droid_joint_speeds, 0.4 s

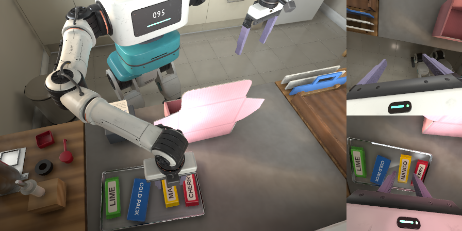R joints 94 29 -94 58 -86 90 -129, 603 -246 833, 0 0 -100, 38 92 0, 58. L joints -17 123 33 119 123 -85 42, 354 308 966, 0 0 -100, 0 -100 0, 128. Torso joints 248. Base. Camera 752 -345 1473, -46 32 -83, 55 83 2

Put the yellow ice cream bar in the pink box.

[-0.18, 0.02, -0.04, 0.05, -0.07, -0.20, 0.03, 0.55, 0.00, 0.00, 0.00, 0.00, 0.00, 0.00, 0.00, 0.00, 0.000, 0.000, 0.000, 0.000]
